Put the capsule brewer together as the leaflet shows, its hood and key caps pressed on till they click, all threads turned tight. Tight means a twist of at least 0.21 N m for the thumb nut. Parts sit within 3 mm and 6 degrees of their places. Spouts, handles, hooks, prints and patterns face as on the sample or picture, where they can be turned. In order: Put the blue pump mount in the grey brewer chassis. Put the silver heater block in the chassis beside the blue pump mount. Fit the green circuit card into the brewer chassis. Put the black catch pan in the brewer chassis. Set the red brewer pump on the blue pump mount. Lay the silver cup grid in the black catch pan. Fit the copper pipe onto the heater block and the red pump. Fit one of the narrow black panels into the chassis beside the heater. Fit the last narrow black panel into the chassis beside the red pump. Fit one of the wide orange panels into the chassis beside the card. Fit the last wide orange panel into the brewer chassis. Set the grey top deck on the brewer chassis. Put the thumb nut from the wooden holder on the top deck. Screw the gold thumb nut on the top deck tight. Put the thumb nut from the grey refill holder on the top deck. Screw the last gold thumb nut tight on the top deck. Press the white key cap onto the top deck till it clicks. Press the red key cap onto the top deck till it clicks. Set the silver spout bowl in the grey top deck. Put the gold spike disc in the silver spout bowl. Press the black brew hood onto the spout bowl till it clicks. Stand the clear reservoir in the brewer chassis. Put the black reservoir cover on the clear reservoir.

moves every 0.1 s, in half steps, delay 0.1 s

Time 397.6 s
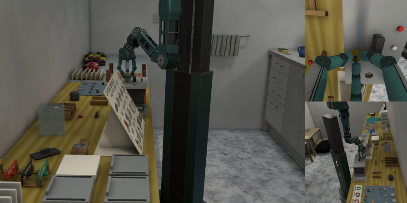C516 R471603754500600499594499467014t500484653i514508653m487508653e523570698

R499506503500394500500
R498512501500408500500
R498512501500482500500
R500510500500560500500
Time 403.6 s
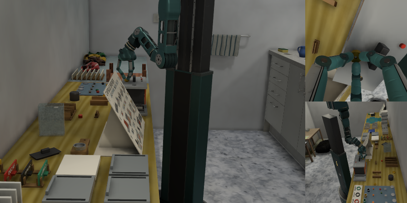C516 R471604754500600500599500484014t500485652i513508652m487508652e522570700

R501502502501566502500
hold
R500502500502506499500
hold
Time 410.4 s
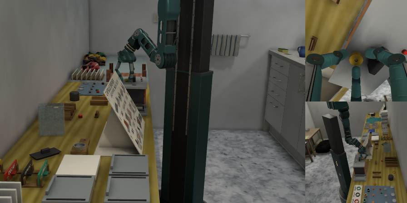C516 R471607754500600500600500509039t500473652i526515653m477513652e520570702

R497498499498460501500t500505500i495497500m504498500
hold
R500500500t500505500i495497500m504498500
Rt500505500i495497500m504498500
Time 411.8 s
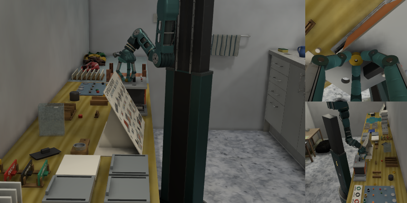C516 R471607754500600500593500537021t500481652i516509652m484509652e518570706

R500498500500542500500t500527484i468481475m533481474
R500498500500544500500t500528484m533480474
R500498500500546500500t500529483i466480473m535479472
R503498501500544500500m535479472
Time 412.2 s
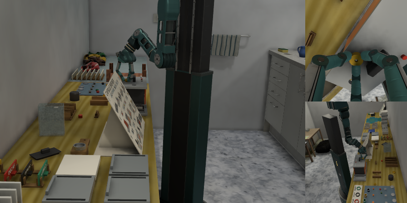C516 R471607754500600500599500510020t500482652i516509652m484509652e520570702

R503498501501528502500m535479472
hold
hold
Rt500522488i473484481m528484481
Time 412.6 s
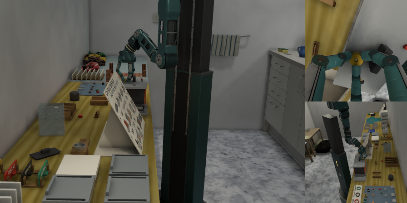C516 R471607754500600500600500491020t500482652i516509652m485509652e522570699

Rt500508497i490494495m510494495
Rt500499500i501500500m500500501
Rt500499500m499500500
R500500500t500499500i501501500m499501500
Rt500499499i502501500m499501499
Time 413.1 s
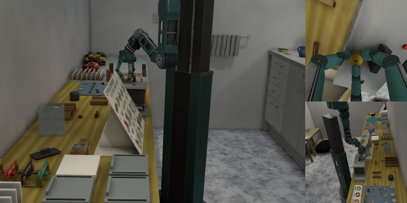C516 R471607754500600500600500490025t500479653i517510652m482510653e522570699

Rt500495499i505503500m496503499
Rt500495500i506503500m495503499
Ri507504500
Ri507504501
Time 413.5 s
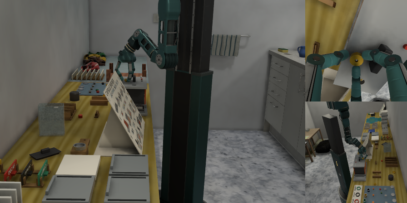C516 R470607754500600500599500490032t500474652i519511652m478513652e522570699

R504500501500496500500i507504501
R504500501499474498500i507504501
R504500501499448498500i507504501
R503500501500436500500i506503501
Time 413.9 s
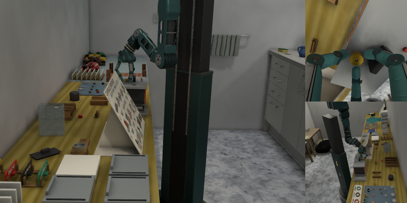C516 R471607754501600500600499503038t500474652i524514652m477514652e521570700

R499500503501438502500t500502500i500500501m501499500
R498500501498460501500t500505500i497498500m503498500
Ri496498500
R500500500500498500500t500505500i495497500m503498501
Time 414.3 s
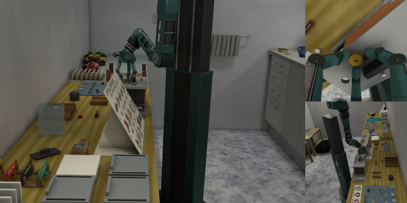C516 R471607754500600500592500538035t500477652i525515653m478513652e518570706

Rt500505500i496497500m503498500
Rt500500501i495497500m504498500
Rt500499500i495497500m504497500
Ri495497500m504498500
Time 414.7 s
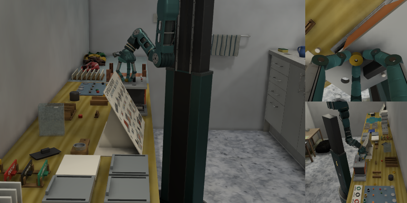C516 R471607754500600500592500539027t500479653i520512653m482511652e518570706

Ri495497500m499500500
Rt500503499i498499499m502499499
Rt500514494i485491491m516491491
Rt500523489i475486483m527484483
R500498500500504500500t500522488i474485482m527484482
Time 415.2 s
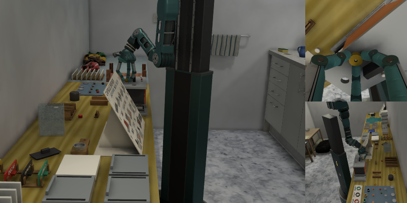C516 R471607754500600500592500538022t500480652i516510652m483510652e518570706

R500498500500520500500t500523488i473484482m528484481
R500498500500536500500t500525485i470483478m531482477
R502498499500542500500t500528483i467481474m534481473
R500498500500546500500t500529482i466480473m535480472
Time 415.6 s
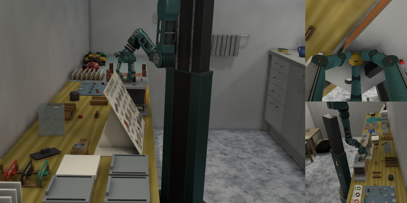C516 R471607754500600500597500522021t500481652i516509652m484509652e519570704

R500498500500546500500t500530482
R500498500502542499500
R500498500502526499500
hold
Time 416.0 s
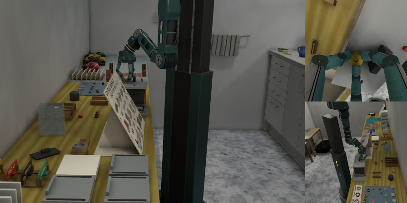C516 R471607754500600500600500492020t500481652i516509652m485509652e521570700

R500498500501504502500
hold
hold
hold
hold
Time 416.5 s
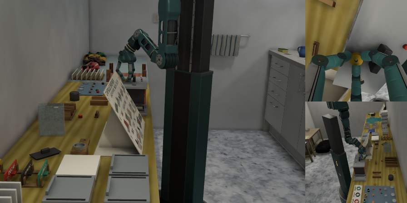C516 R471607754500600500600500490020t500481652i516509652m485509652e522570699

hold
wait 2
Rt500515493i481489489m519489489
Rt500499500i499500500m501500500
Ri501500500m499500500
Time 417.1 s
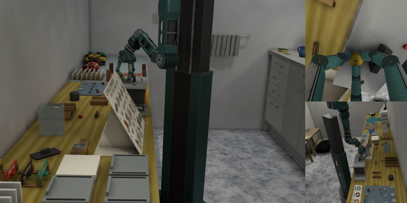C516 R471607754500600500600500490021t500481652i516509652m484509652e522570699

R501498502t500499500i501501500m499500500
Rt500499499i501501499m499500499
Rt500498499i502501499m499501499
Rt500495500i505503500m496502499
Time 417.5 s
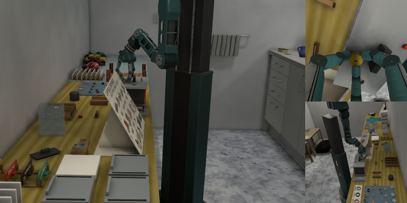C516 R471607754500600500599500490026t500479652i518510652m482511653e522570699

R502500499i506504501m495503500
Rt500497501i507504501
Ri507504502m498501501
R504500499499486498500i507504502
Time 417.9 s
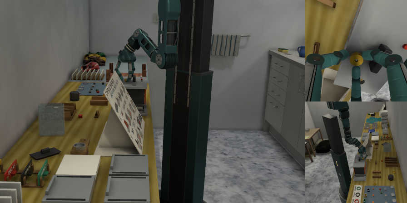C516 R470607754500600500599500490033t500474652i520511651m477513652e522570699

R504500501499460498500i508504502
R503500501498440501500
R501500502498434501500i502501500
R500500500500448500500t500505500i495497500m505497500
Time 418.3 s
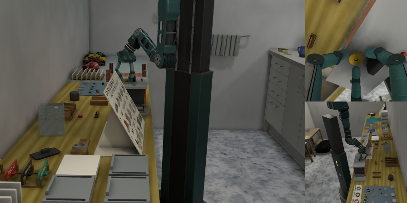C516 R471607754500600500599500515039t500474652i527515653m477514653e520570703

R498500501500474500500
Rt500505500i495497500m505497500
Rt500505500i494497499m505497500
Rt500505500i494497499m505497500
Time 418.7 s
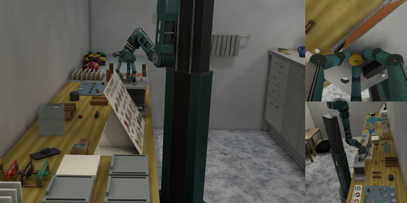C516 R471607754500600500592500538030t500478652i522513653m481511653e518570706

R502500499t500500499i495497500m501500500
Rt500499499i496497500m500500499
Rt500508497i493496497m510494496
Rt500520492i481489488m523487487
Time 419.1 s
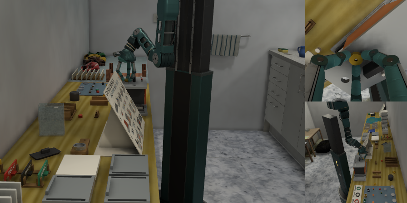C516 R471607754500600500592500538025t500478653i518510653m482510653e518570706

Rt500525488i475485482m529483481
R500500500500510500500
R500500500500528500500t500524487i474485482m529483480
R500500500500540500500t500527484i471483478m532481476
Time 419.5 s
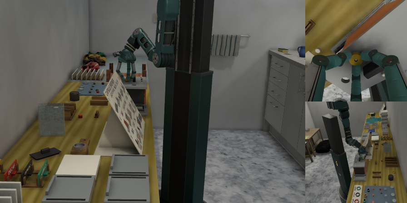C516 R471607754500600500593500536021t500481652i516509652m484509653e518570706

R500500500500544500500t500530482i468481475m535479472
R500500500500546500500t500531481i466480473m536479470
R500500500502548499500m536479470
R500500500502538499500
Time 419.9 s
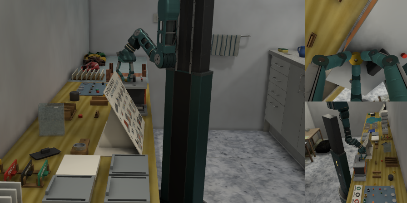C516 R471607754500600499600500507021t500481652i516509652m484509653e520570702

Ri466480472m535479471
hold
R501498502500502500500
hold
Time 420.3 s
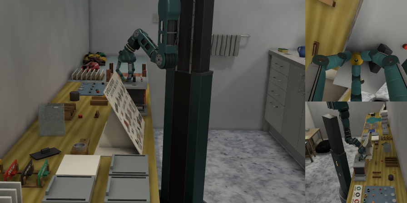C516 R471607754500600500600500490020t500482652i516509652m484509652e522570699

hold
Rt500516492i481489489m520488488
Rt500499500i499500500m501500500
Ri501500500m499500500
Rt500499500i501501500m499500500
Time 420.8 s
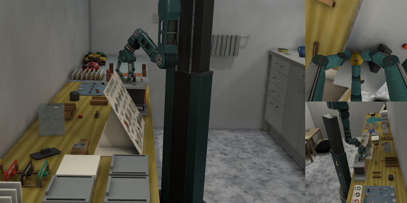C516 R471607754500600500599500490023t500480653i517510652m483510653e522570700

Rt500499499i501501499m499500499
Rt500498499i502501499m499501499
Rt500494500i506503500m495503499
Rt500495501i507504501m494503500
Ri508505501m496502500
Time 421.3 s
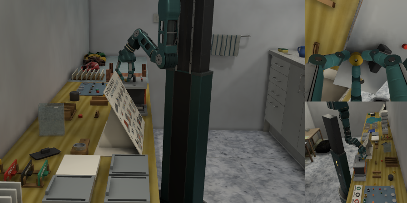C516 R471607754500600500599500490029t500477652i519511651m480511652e522570700

Rt500499500
R504502501500486500500i507504502
R504502501500460500500i507504502m501500500
R504502501498440501500i506504502
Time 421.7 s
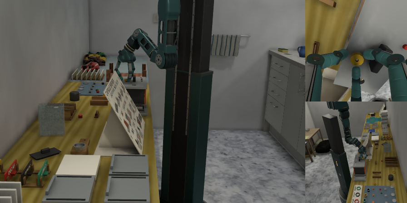C516 R470607754500600500600500494037t500473653i523513651m476514652e521570700

R503500501498434501500i502501501
R500500500500448500500t500505500i496497500m504498500
R497500499500474500500i494497499
Rt500505500i494496499m504498500
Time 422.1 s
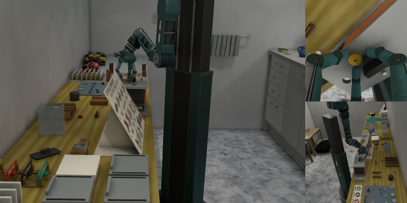C516 R471607754500600500593500535039t500474652i527516653m478513652e518570706

Rt500505500i494497499m504498500
Rt500505500i495497500m504498500
Rt500500499i496498500m504498500
Rt500499499i496498500m502499500
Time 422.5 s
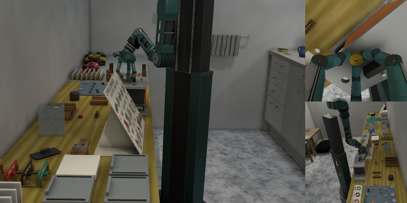C516 R471607754500600500592500538026t500480653i520511652m482510653e518570706

Rt500502499i499499499
Rt500514495i486492493m515491492
Rt500525488i473485482m528484481
Rt500527485i470482478m532482476
Rt500522489i475485484m526485482
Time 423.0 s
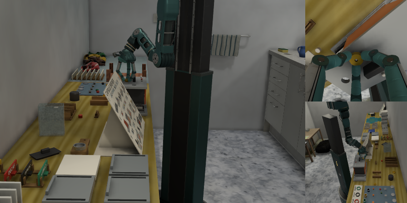C516 R471607754500600500592500538021t500482652i517510652m484509652e518570706

R501498502500510500500t500523488i474485483m527484481
R501498502500526500500t500526485i471483479m530482477
R501498502500540500500t500528483i468481475m533480473
R501498502500544500500t500529482i467480474m535480472
